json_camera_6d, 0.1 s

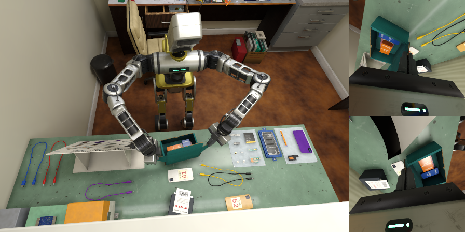R -91 215 880, 18 48 86, 4 -87 48, 2. L 192 151 922, -37 63 68, 53 75 -40, 2. Base. Camera 1056, 3 -46 -89
{"right": {"position": [-0.091, 0.215, 0.880], "rotation": [-0.982, 0.059, 0.179, 0.035, -0.874, 0.484], "gripper": 0.002}, "left": {"position": [0.192, 0.151, 0.922], "rotation": [0.762, -0.211, 0.612, 0.528, 0.749, -0.399], "gripper": 0.002}, "base": [0.000, 0.000, 0.000]}

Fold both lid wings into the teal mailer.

{"right": {"position": [-0.090, 0.207, 0.885], "rotation": [-0.962, -0.071, 0.262, 0.195, -0.852, 0.486], "gripper": 0.004}, "left": {"position": [0.186, 0.144, 0.926], "rotation": [0.672, -0.306, 0.674, 0.659, 0.663, -0.356], "gripper": 0.004}, "base": [0.000, 0.000, 0.000]}
